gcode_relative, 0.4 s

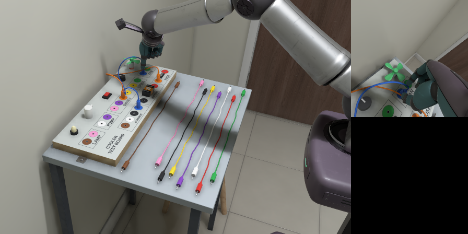R 719 -264 886, 14 3 -99, 26 -97 1, 9, tips 15 30 124, 16 64 126, 6 44 74, -10 40 66, -21 39 59. Base. Camera 288 787 1534, 22 -76 -61, -94 -32 7

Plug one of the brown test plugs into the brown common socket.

G91 G1 X-18.0 Y2.7 Z47.7 A0.4 B-0.9 C-1.5 S8.8
